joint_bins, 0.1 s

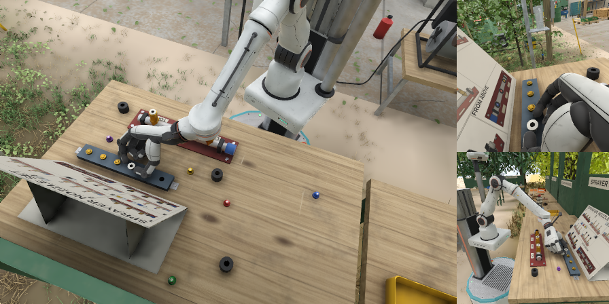R joints -3 27 104 -92 47 158, 779 -106 21, 68 -1 -73, -1 -100 0, 17, tips 24 39 154, 24 94 156, 9 61 105, -14 57 94, -30 56 85. Torso joints 399. Camera 946 340 767, -47 -29 -83, -64 76 9

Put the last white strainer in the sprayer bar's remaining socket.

128 128 128 128 128 128 33 128 128 128 128 128 128 128 128 128 128 128 128 128 128 128 128
